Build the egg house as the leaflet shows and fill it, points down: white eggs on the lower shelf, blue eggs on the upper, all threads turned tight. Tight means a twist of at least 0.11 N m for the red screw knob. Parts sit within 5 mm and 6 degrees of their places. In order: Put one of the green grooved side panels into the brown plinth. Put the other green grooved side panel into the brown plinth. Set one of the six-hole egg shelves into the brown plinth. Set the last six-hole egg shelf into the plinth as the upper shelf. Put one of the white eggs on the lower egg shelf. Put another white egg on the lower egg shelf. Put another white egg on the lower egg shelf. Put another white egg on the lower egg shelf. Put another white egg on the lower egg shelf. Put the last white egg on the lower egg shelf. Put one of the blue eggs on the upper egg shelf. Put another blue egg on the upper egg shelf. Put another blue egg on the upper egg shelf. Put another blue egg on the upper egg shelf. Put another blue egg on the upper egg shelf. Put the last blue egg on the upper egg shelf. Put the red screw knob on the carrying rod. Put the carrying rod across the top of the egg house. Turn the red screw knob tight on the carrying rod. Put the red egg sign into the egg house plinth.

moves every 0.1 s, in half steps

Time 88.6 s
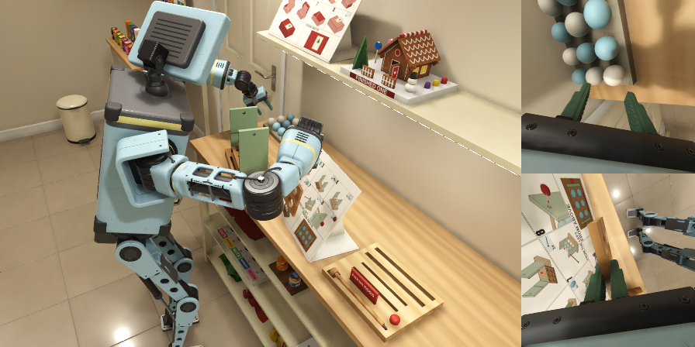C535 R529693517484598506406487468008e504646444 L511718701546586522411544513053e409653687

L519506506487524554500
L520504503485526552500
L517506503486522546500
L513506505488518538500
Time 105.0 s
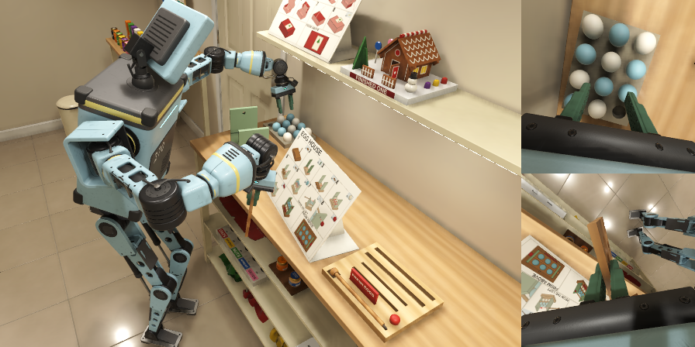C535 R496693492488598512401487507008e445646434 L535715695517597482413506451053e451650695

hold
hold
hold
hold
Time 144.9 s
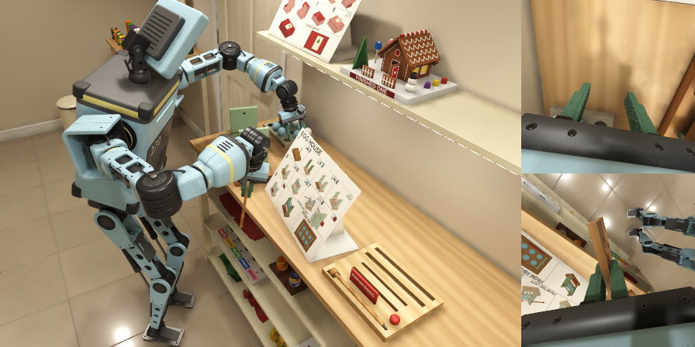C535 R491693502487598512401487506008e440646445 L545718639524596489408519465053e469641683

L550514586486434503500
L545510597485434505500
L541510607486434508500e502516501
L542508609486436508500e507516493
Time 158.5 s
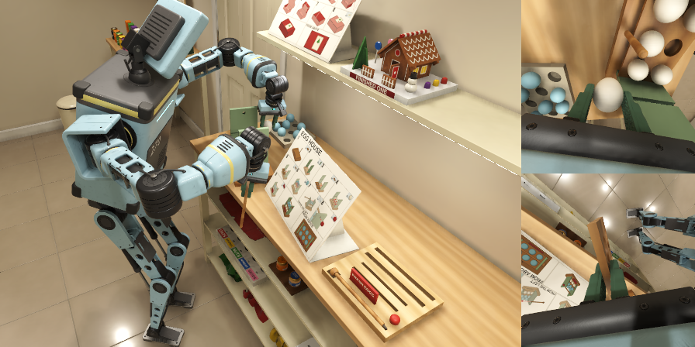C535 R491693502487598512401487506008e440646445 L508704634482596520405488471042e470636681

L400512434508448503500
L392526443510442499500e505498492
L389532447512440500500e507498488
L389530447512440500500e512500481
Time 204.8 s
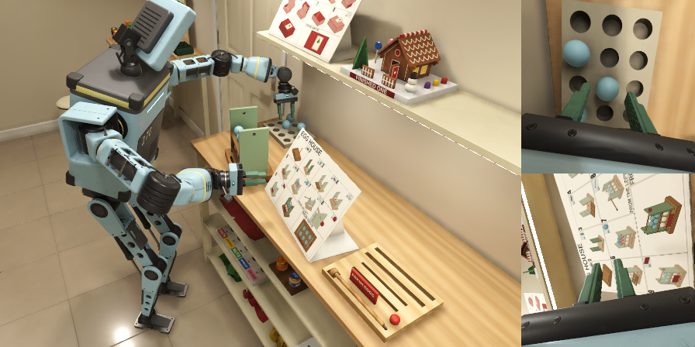C535 R508703541599504516496600500019e433663467 L536726698508597476405500470053e457657703

L498500499500500500500
L500502500
L501510498
L499524497
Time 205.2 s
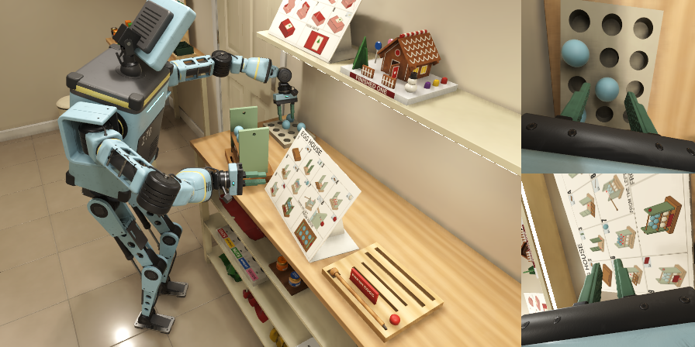C535 R508703541599504516496600500019e432663467 L536728698508597476405500470053e457657703

L500536500
L500544500
L498538499
L500526500500500500485
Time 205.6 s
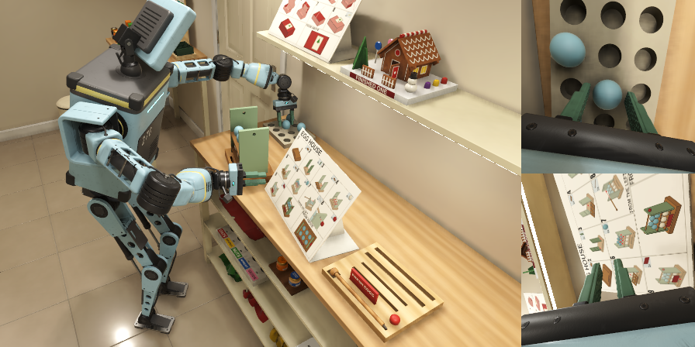C535 R508703541599504516496600500019e432663467 L536736698508597476405500470053e458662701

L500512500
hold
hold
L500498500
L500484500
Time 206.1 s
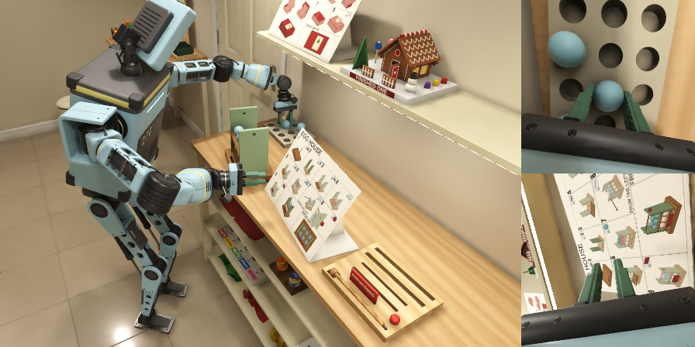C535 R508703541599504516496600500019e432663467 L536737698508597476405500470042e458663700

L500462500
L498434499e490460515
L496418491e488452519
L487430457499502497500e479456529
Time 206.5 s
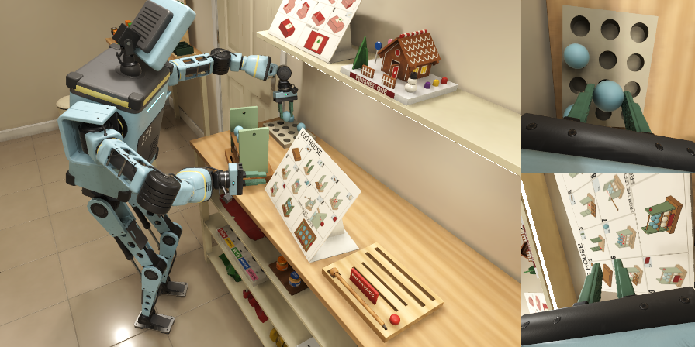C535 R508703541599504516496600500019e432663467 L536722695508597476405501470042e456655704

L478456418
L473468396500502496500
L472472386500504493500
L475476382499504494500e499478497
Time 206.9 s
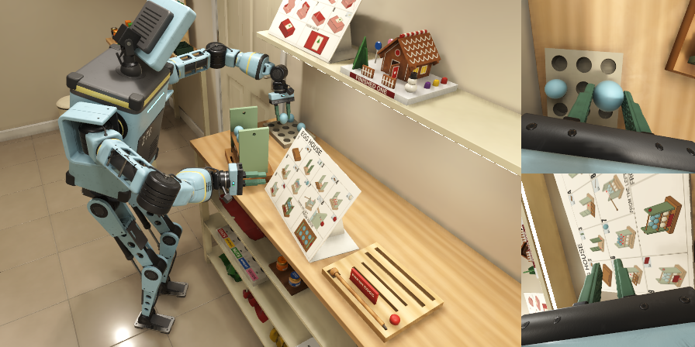C535 R508703541599504516496600500019e433663467 L531716676511597476404504472042e452649709

L480476381498504496500e512478484
L486476380496504495500e520482475
L487480381496504495500e525486468
L490468380495504497500e527480460
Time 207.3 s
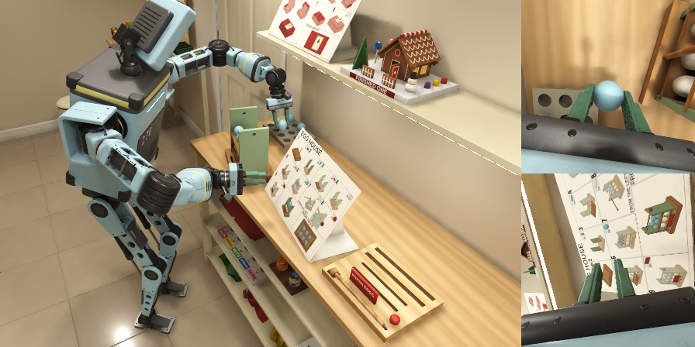C535 R508702541599504516496600500019e432663467 L528710646515595474404508474042e456645704

L485470384e534480450
L480464386500502504500e536478442
L475456392502502508500e535474437
L473458400504502512500e531472432
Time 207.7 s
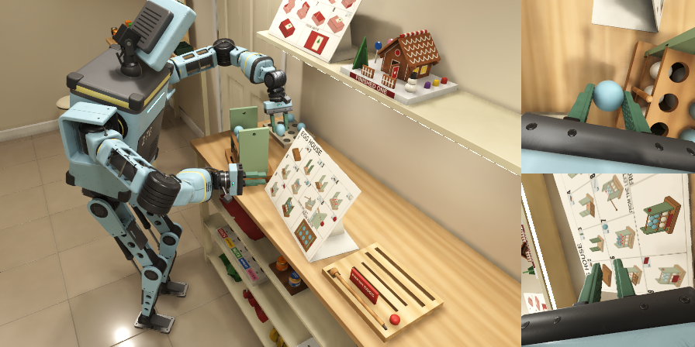C535 R508703541599504516495600500019e433663467 L524703624511596474403504476042e464640691

L476458414503502511500e526474436
L483470437503502507500e516480451
L488486462502502504500e510490469
L496490483
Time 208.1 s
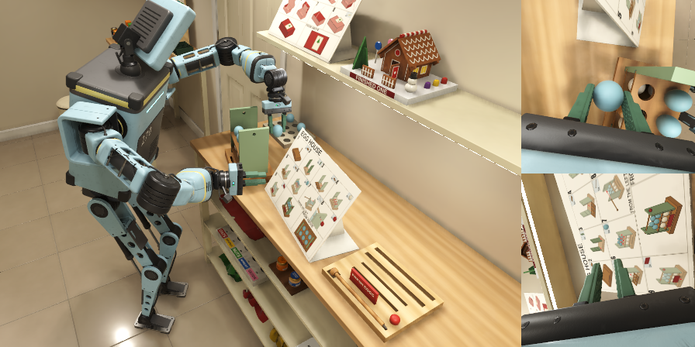C535 R508703541599504516496600500019e432663467 L521696609505597476403499477042e468635681

L498500496499500502500
hold
hold
L485500498
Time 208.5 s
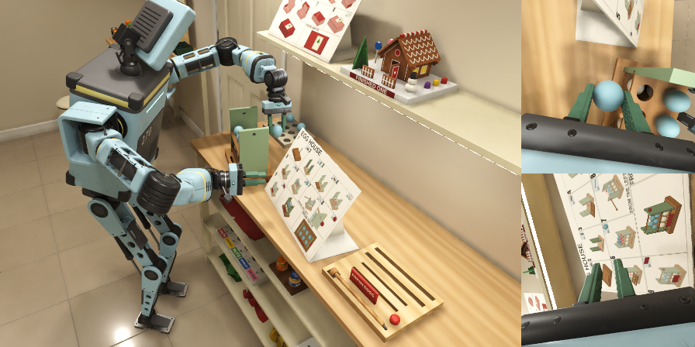C535 R508703541599504516496600500019e432663467 L520696609504597476403499477042e468636680

L467500493
L443502490
L426506486
L430518484498500499500e489492521
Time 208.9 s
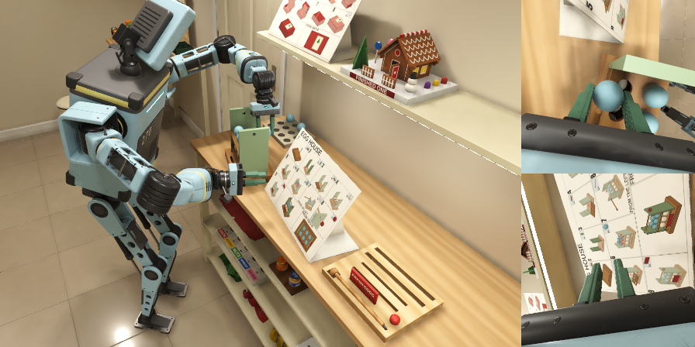C535 R508703541599504516496600500019e432663467 L507697606505597476403500477042e466634684

L446530485e496494507
L468538491e502506501
L487536494e505512496
L495532497e506514494
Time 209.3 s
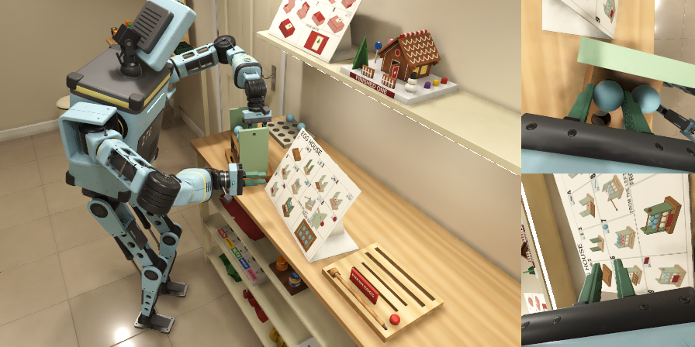C535 R508703541599504516496600500019e433663467 L501705604505597475403499477042e466635686

L498522499e504512498
L499514502
hold
hold
L500502500
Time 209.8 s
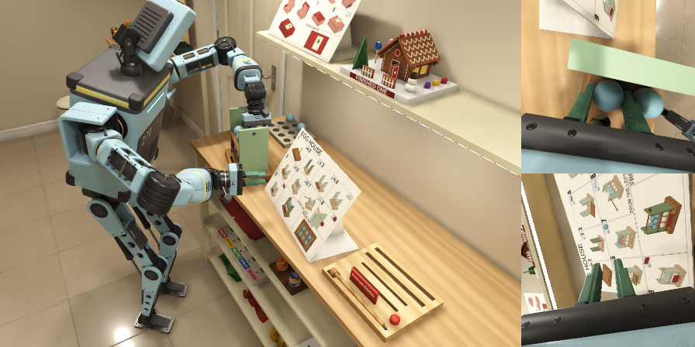C535 R508703541599504516496600500019e432663467 L501707604505597475403499477042e466637685

L500504500
L500504500
L500504500503500499510
L500504500503500499506
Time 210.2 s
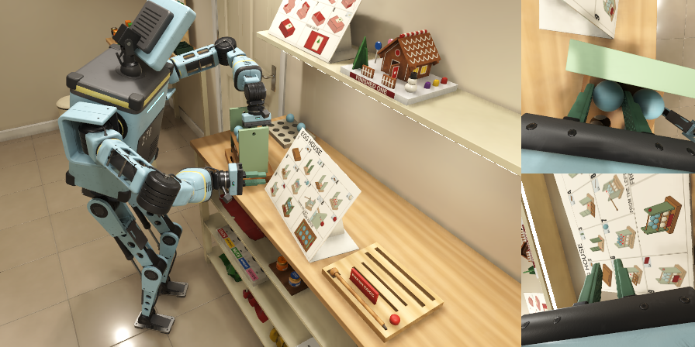C535 R508703541599504516496600500019e433663467 L501708604506597476403500477049e466637685

L500502500500500500500
hold
L499496502
L499484502
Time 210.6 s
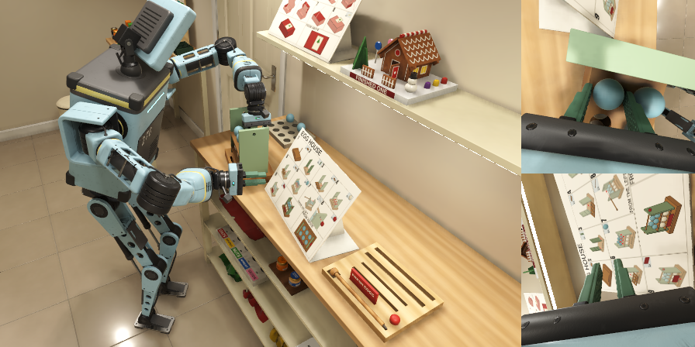C535 R508703541599504516496600500019e433663467 L501707604506597476403500477048e466637685

L502468501
L506450501
L517442503
L553460514
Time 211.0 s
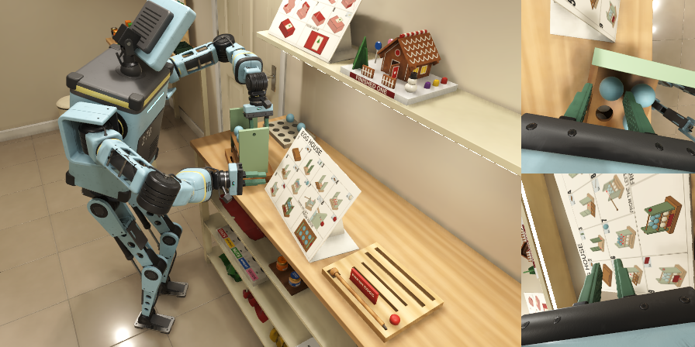C535 R508703541599504516496600500019e433663467 L504696605506597475403500477048e465633686

L588484529e508502484
L591504547506504499500
L576514564512508496500
L551528589519514493500
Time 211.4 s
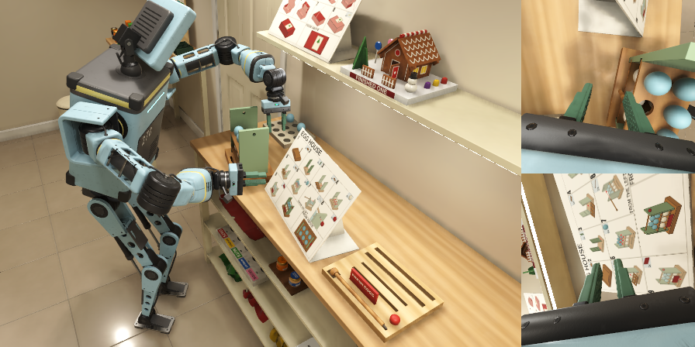C535 R508703541599504516496600500019e433663467 L522698617506598481402502481048e467635683

L533536606524518492505e489508529
L525540615527520491500e486506534
L525538615527520491500e483506534
L525536615526518493500e484510533
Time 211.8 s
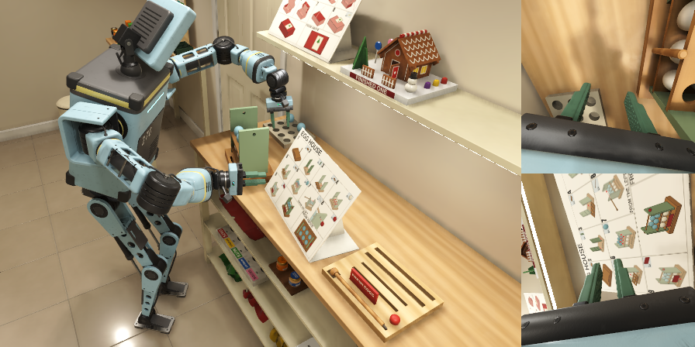C535 R508703541599504516496600500019e432663467 L527706642510599499401510498053e464637690

L525534615526516493500e485512531
L525536615526514493500e486514529
L527530614524514492500e486510526
L528528614523514493500e487514525
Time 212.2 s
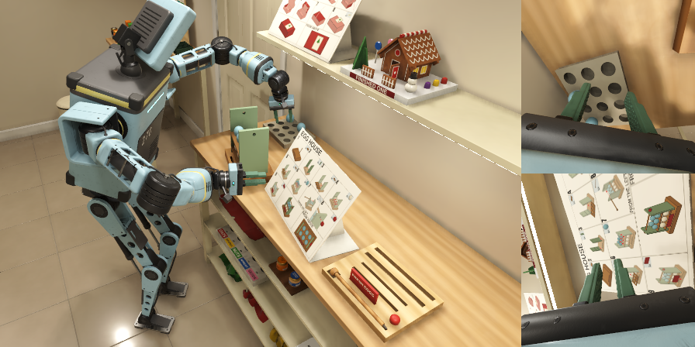C535 R508703541599504516496600500019e432663467 L532713668516597516402514512053e460640697

L526528616524512496500e486514522
L526524616519512500500e492516516
L529514612514514504500e495514511
L529514612514514509500e499516502
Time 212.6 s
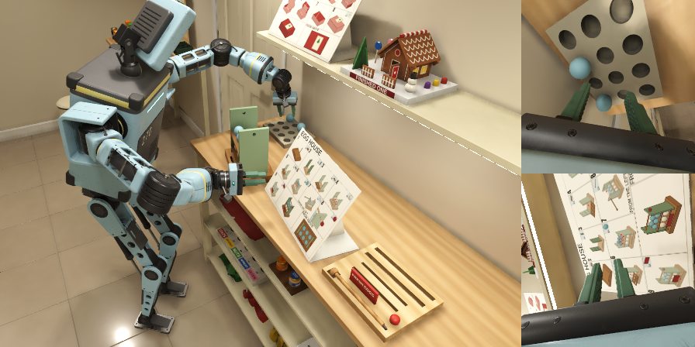C535 R508703541599504516496600500019e433663467 L537718690517595526403511522053e458643701

L529512612512514510500e507522493
L529510608511514509500e511526486
L525518596508514510500e518532478
L518528561506508506500e517532477
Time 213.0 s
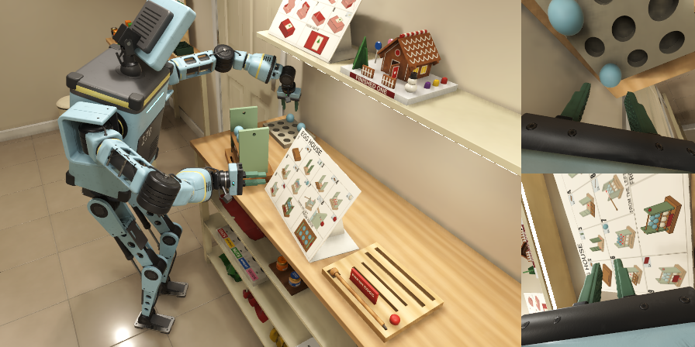C535 R508703541599504516496600500019e433663467 L542721714512594531405501533053e461649698

L508534524e510526485
L504522505501502498500
hold
hold
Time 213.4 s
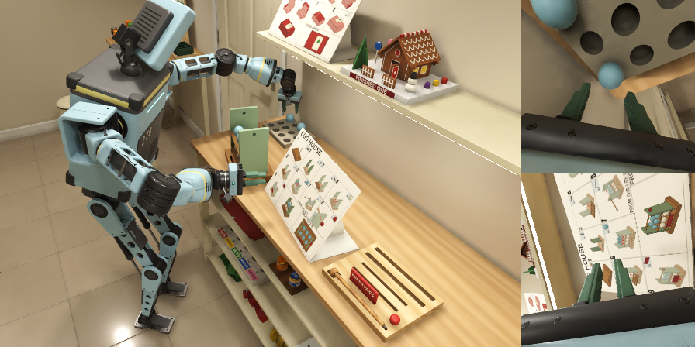C535 R508703541599504516496600500019e432663467 L543726718512594532406500534053e462653696

hold
L499510497
L498522499
L498536499500498500500
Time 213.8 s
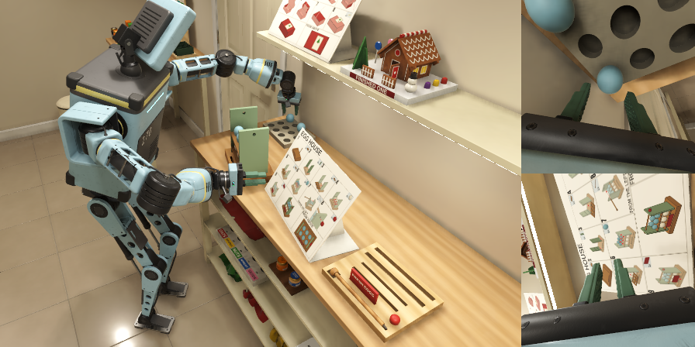C535 R508703541599504516496600500019e432663467 L542729717512594532406500534053e462654696

L498542499
L498536499
L500524500499500502486
L500512500
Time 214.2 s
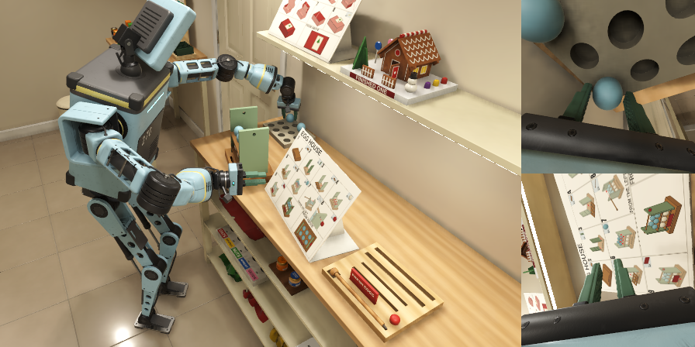C535 R508703541599504516496600500019e433663467 L542736717511594532406500533043e463659694

hold
hold
L500498500
L500484500
L500464500
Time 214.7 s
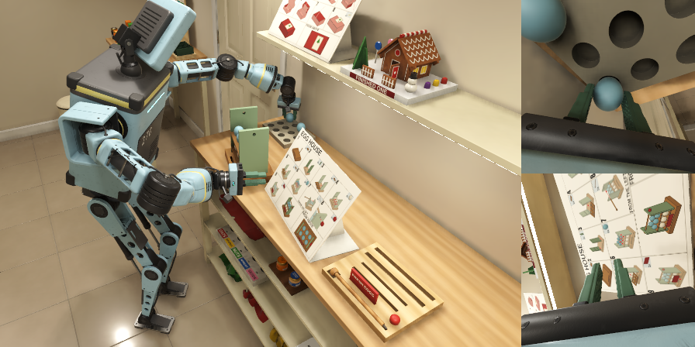C535 R508703541599504516496600500019e433663467 L542734717511594532406499533042e463659694

L500436500
L495420492501498498500e490448520
L483432463504492498500
L468456430507486500500
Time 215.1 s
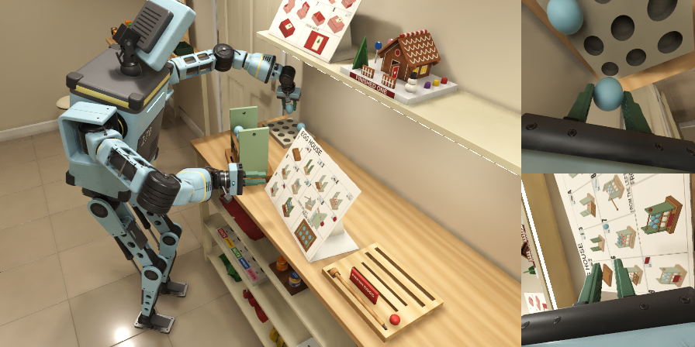C535 R508703541599504516496600500019e432663467 L541720714511594533405501531042e460649698

L459474408509482501500e493476507
L458478398508480498500
L458476393506478499500
L459472392506478499500
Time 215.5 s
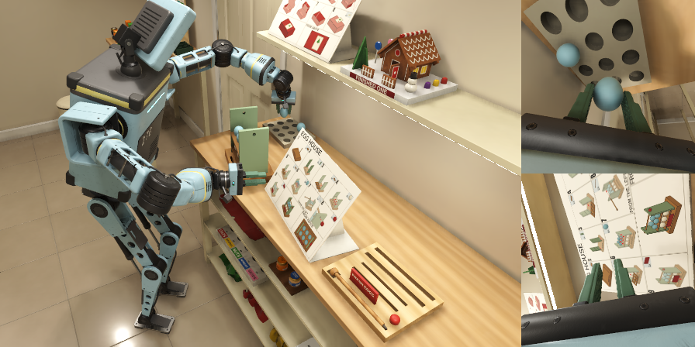C535 R508703541599504516496600500019e433663467 L531714689506591541401500515042e460643698

L460468395504476500500e519474462
L461464393502476501500e522472454
L464462392500476500500e521476452
L464460392498476499500e520476449
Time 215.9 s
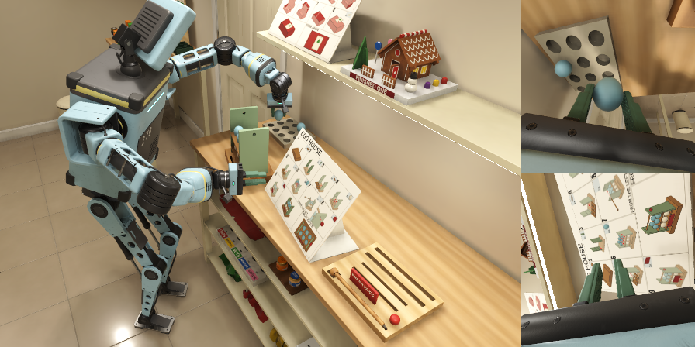C535 R508703541599504516496600500019e432663467 L524706666499590544400501497042e464638689

L464462392494478501500e520476446
L467460392492478502500e515474446
L470466398490480501500e512478451
L473470412488484500500
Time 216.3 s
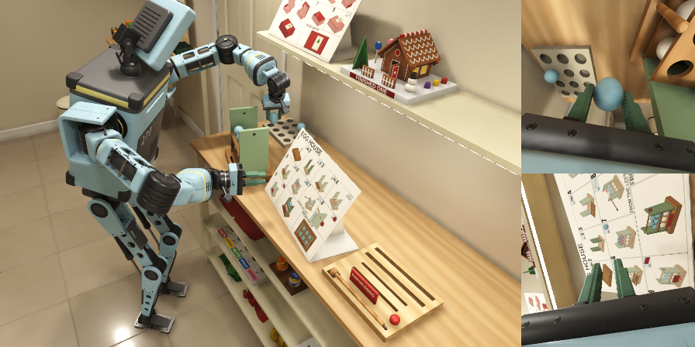C535 R508703541599504516496600500019e432663467 L517697643493592538402500481042e468632678

L480478438491488499500
L488486462494492501500
L496494483
hold
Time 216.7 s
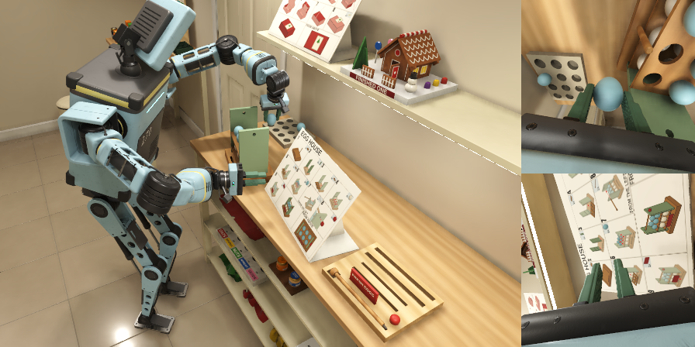C535 R508703541599504516496600500019e432663467 L515695636491594534403499476042e469631673

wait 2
L500500500
L492502497
L477502495
L453502492499500497500
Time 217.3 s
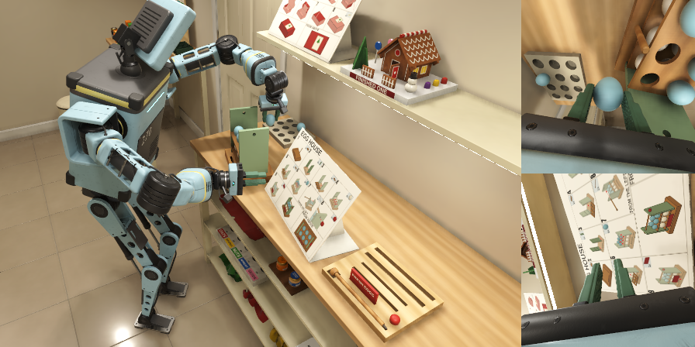C535 R508703541599504516496600500019e432663467 L513695635491594534403499477042e469631674

L428504488e486486529
L420514488e487490528
L433526491e494500517
L454536495
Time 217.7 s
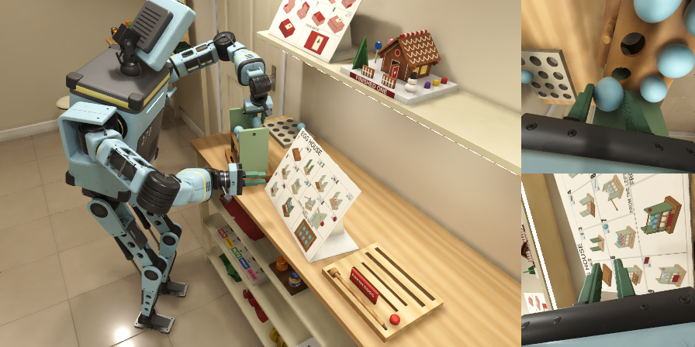C535 R507703541599504516496600500019e432663467 L497698632493594534403501477042e466630680

L475540498
L490536501498500499500
L498528499
L499518497
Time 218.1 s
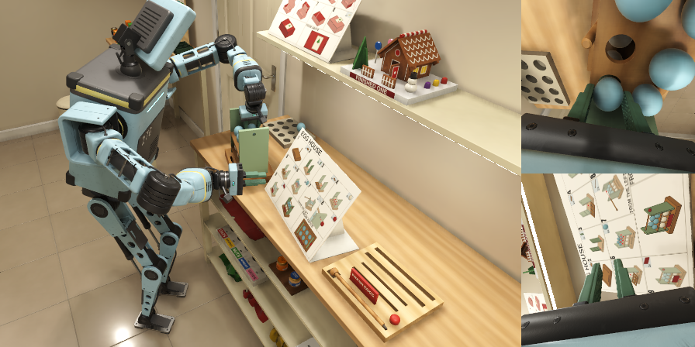C535 R508703541599504516496600500019e432663467 L494706632493594533403501477042e467633681

L500508500
hold
hold
hold
L499506502501500503510
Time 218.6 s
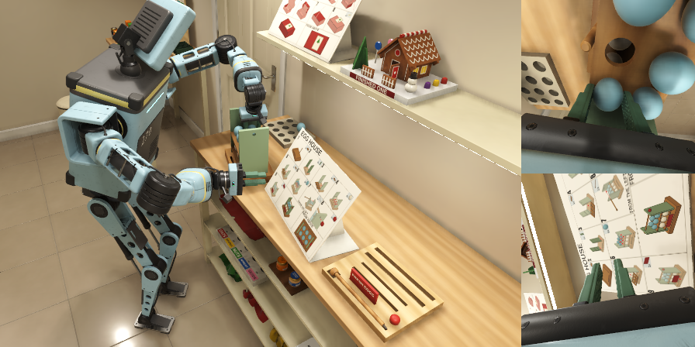C535 R508703541599504516496600500019e432663467 L494706632493594533403501477042e467633681

L499506502501500503506
L499504502500500500500
L500498500
L500488500
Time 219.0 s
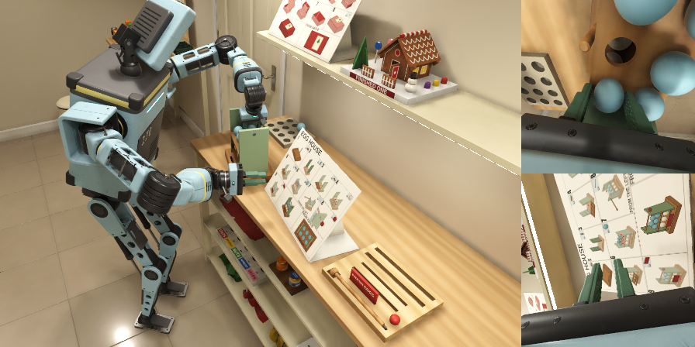C535 R508703541599504516496600500019e433663467 L494707632493594533403501477048e467634681

L500474500
L504458500
L513446501e491470499
L541452507
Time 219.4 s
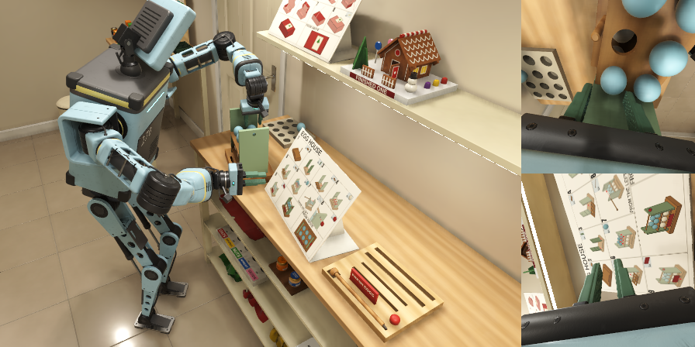C535 R508703541599504516496600500019e432663467 L495698632493594533403501477048e466630681

L581472513
L603498527500506500500
L603518543499516497500
L589530561498528496505e504520509
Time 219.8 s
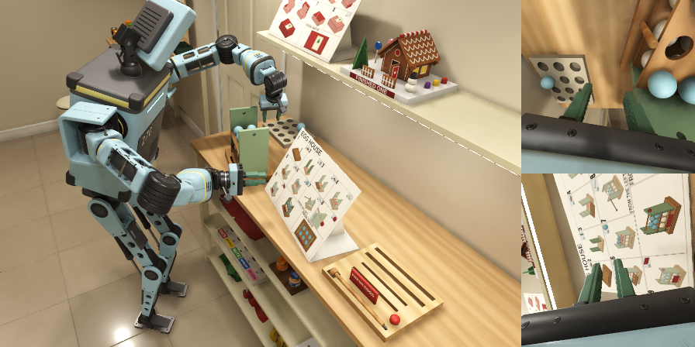C535 R508703541599504516496600500019e432663467 L517698640496594533401501484048e468632678

L577542577499538494500e496522528
L572546585500544493500e493528538
L571546590501544494500e491528537
L570546591502544497500e491528532
